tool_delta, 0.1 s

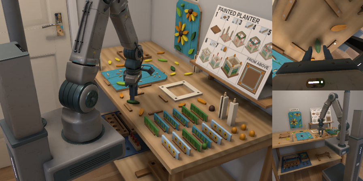R -15 697 1231, 0 100 1, -31 1 -95, 38. Base. Camera 739, 0 48 88, 100 1 0

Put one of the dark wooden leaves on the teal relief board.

R500500503
